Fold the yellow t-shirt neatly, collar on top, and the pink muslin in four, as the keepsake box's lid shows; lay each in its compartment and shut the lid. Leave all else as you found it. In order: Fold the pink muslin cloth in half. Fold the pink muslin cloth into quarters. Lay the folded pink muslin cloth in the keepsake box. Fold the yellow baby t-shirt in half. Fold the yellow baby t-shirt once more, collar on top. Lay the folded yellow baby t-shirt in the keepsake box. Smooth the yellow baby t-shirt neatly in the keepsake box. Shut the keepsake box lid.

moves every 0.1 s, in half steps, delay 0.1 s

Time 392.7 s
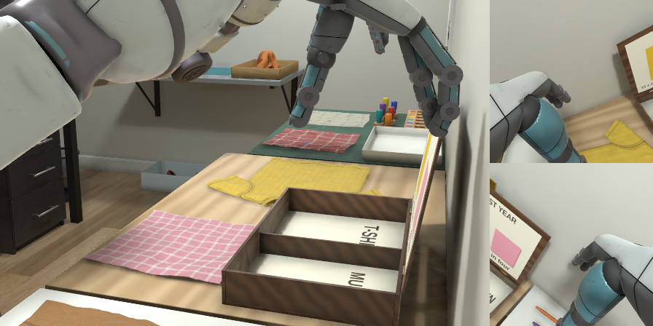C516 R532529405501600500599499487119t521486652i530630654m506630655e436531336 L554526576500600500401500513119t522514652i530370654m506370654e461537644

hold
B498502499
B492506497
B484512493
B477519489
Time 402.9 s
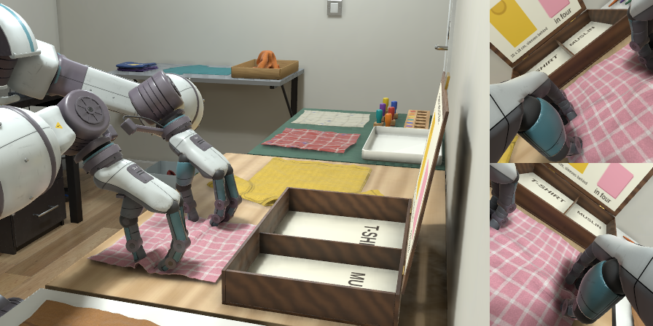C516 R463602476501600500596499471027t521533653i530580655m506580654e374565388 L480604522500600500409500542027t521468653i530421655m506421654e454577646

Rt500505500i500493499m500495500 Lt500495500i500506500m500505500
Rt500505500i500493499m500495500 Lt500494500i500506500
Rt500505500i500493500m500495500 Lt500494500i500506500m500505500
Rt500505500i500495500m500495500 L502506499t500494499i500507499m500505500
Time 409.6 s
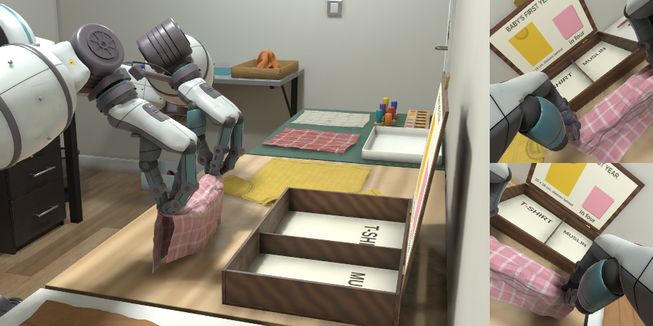C516 R470577473500600500596500471000t521548653i530561654m507562653e381553389 L485578521500600500409500541000t522452653i530441654m509439655e461565640

hold
hold
hold
R502498499499500496500 L502498499499498496500
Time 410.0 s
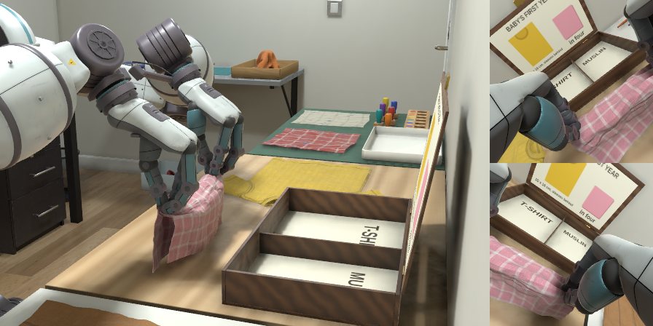C516 R470577473500600500596500471000t521548653i530561654m507562653e381553389 L485579521500600500409500541000t522452653i530441654m509439655e461565640

R504494499497500491500 L504494499497498492500
R506492498495500487500 L506492498493500488500
R508490497494500485500 L506490500492500484500
R509490497495500481500 L508490499493500481500
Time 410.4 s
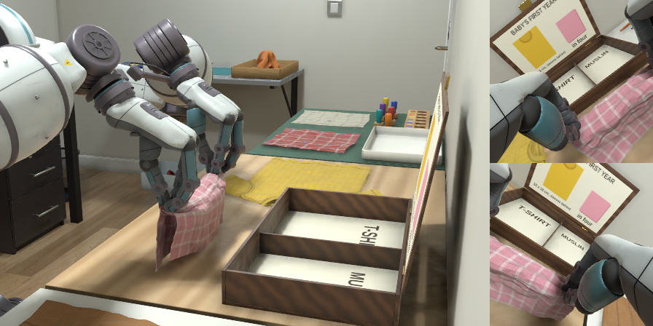C516 R472576473507600498596493471000t521547653i530561654m507562653e380554388 L487577520507600497409507541000t522452653i530441654m509439655e460566642

R509490497494498479500 L508490499492500479500
R509492497494498477500 L508492499491500480500
R509492497494498477500e482502492 L508492499491500480500
R510494498494498477500 L510494498491500480500
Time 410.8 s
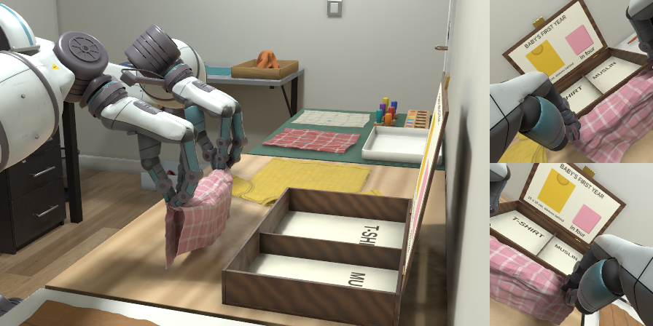C516 R474574472520598494594479473000t521547653i530561654m507562653e378555387 L489575520519598492411521540000t522452653i530441654m509439655e459567644

R509496497494500479500m500490495 L509496497490500478500
R509500497494500479500 L508498497490500478500
R509500497494498477500 L508500499492500477500e485510518
R509502497494498477500t506539482 L508500499492500477500
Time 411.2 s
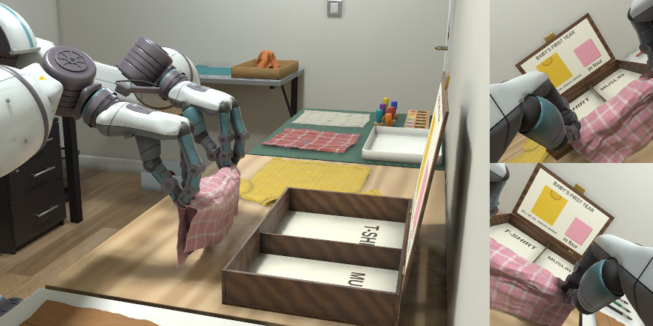C516 R477573471537592490589462475000t520547653i530560654m505561653e374557386 L491574519535592484416539537000t522452653i530441654m509439655e455570649

R509502497494498477500 L510502498490500478500
R509502497494498477500 L510504498491500480500
R509504497494498479500 L510506498491500480500
R509506497494500479500m502490495e483516494 L508504497490500478500
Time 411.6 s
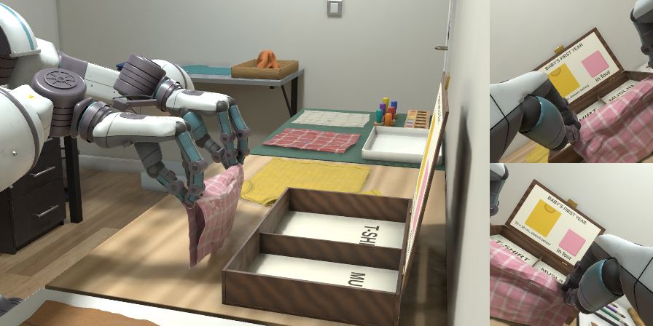C516 R479573470550586486583448478000t520548653i530560654m505561653e371560385 L494574518547586479422551535000t522452653i530441654m509439655e453573651

R509506497495498476500 L508506497490500478500
R509506497495498476500 L508506499492500477500
R509508497494498477500 L510508498492500477500e481520513
R511508496494500477500 L509510497490500478500
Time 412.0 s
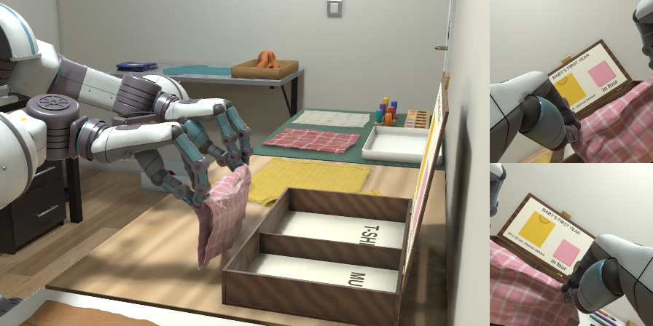C516 R482573470565575484572433482000t520548653i530560654m506561653e366565385 L496574518561574473432567530000t522452653i530441654m509439654e448579654

R511510496494500479500 L509510497491500480500
R509510497496498478500 L508512499491500482500
R507510495495498481500 L508508499493500481500t504463482
R505508496496498484500 L506508498494500485500
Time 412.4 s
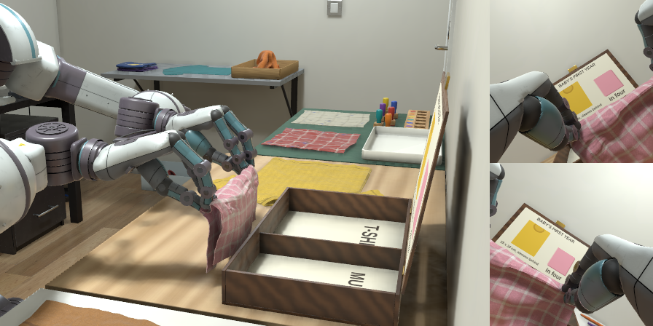C516 R485575469575563482561422485000t520548653i530560654m506561653e363571386 L499576517571563468442577526000t522452653i530441654m509439654e444584656

R504506499498500488500e494508500 L506508498496500489500
hold
R503502501499500498500
R500502500
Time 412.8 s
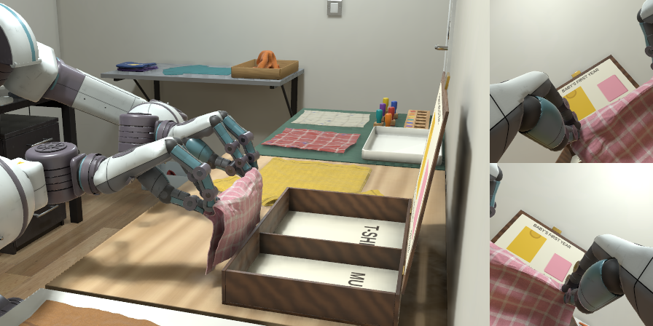C516 R486575468580557481556418487000t520548653i530560654m506561653e363572386 L500577516575558467447582524000t522452653i530441654m509439654e443586656

hold
hold
hold
hold
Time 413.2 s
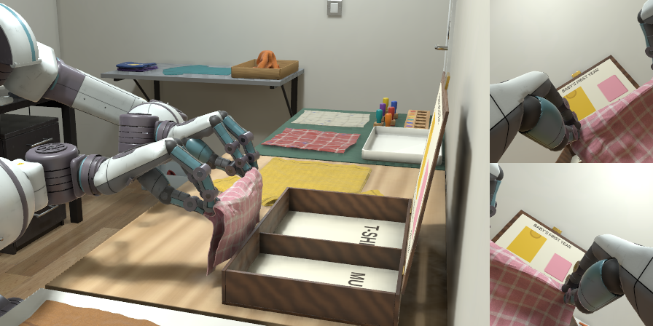C516 R486576468580557481556418487000t520548653i530560654m506561653e363572386 L500577516575558467447582524000t522452653i530441654m509439654e443586656

hold
hold
hold
R500494500 L501494502
R502490499 L501486502
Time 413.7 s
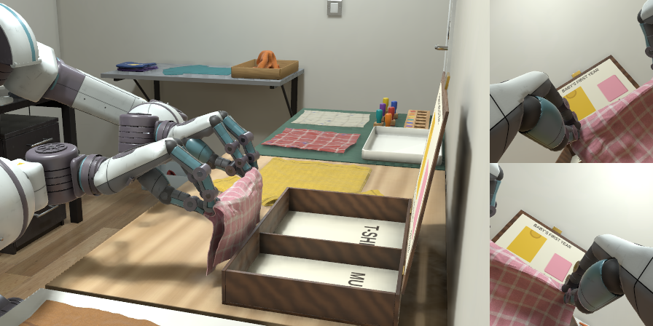C516 R486575468579558481556418487000t520548653i530560654m506561653e363572386 L500576517575558467447582524000t522452653i530441654m509439654e443586656

R502488499 L501482502
R500490500 L502482499e508490499
R499490498 L502484499e508488499
R499490498 L503484501e506490500
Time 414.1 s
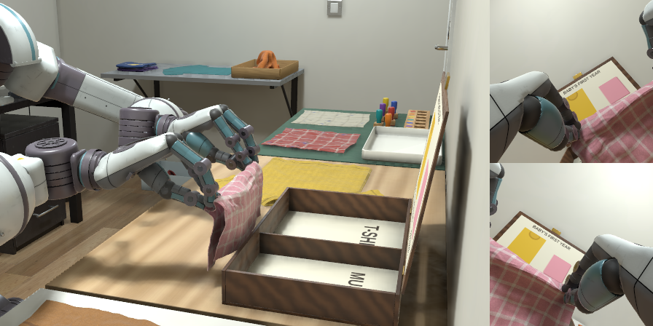C516 R486573468579558481556418487000t520548653i530560654m506561653e363571386 L500573517575558467447582524000t522452653i530441654m509439654e444584656

R500488500 L501484502e504492500
R500490500 L501484502e504494500
R500492500 Le504496499
L502496499
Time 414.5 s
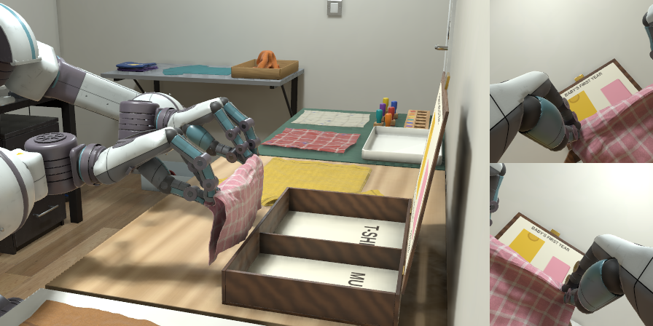C516 R486571468579558481556418487000t520548653i530560654m506561653e363570385 L500570517575558467447582524000t522452653i530441654m509439654e445583656

hold
hold
hold
hold
